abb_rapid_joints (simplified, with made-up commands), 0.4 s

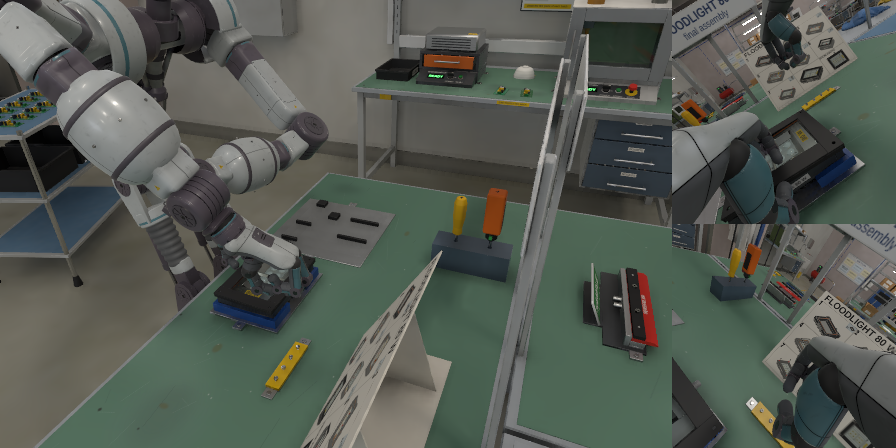R joints -40 132 13 95 140 -5 -24, 729 -423 948, 0 1 -100, 93 38 0, 4, tips 24 41 133, 27 76 135, 9 54 93. L joints 65 1 -89 101 2 -98 91, 518 -292 854, 16 -5 -99, -99 0 -16, 17, tips 24 -32 133, 25 -85 135, 9 -54 93. Torso joints 524. Base. Camera 1210 -995 1550, -44 73 -51, 87 50 -3
T_ROB_R: MoveAbsJ [-39.7,132.3,13.1,95.5,139.8,-4.8,-24.4], v10, fine, tool0;
T_ROB_R: g_MoveTo 3.9;
T_ROB_R: Set_thumb [24.2,40.8,133.4];
T_ROB_R: Set_index [26.7,75.8,135.2];
T_ROB_R: Set_middle [8.7,54.4,92.6];
T_ROB_L: MoveAbsJ [65.2,0.7,-89.4,101.3,2.4,-98.0,91.4], v10, fine, tool0;
T_ROB_L: g_MoveTo 16.9;
T_ROB_L: Set_thumb [24.4,-31.9,133.0];
T_ROB_L: Set_index [25.4,-84.6,134.8];
T_ROB_L: Set_middle [8.5,-53.8,92.6];
Set_torso [523.6];
Set_base [0.0,0.0,0.0];

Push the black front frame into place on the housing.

T_ROB_R: Set_thumb [23.9,41.4,133.4];
T_ROB_R: Set_index [26.7,75.9,135.2];
T_ROB_R: Set_middle [8.7,53.9,92.9];
T_ROB_L: MoveAbsJ [65.0,0.7,-89.5,101.5,2.2,-98.3,91.5], v10, fine, tool0;
T_ROB_L: Set_thumb [24.5,-32.0,133.0];
T_ROB_L: Set_index [25.3,-84.7,134.8];
T_ROB_L: Set_middle [8.6,-54.5,92.2];
Set_base [-0.1,0.0,0.0];
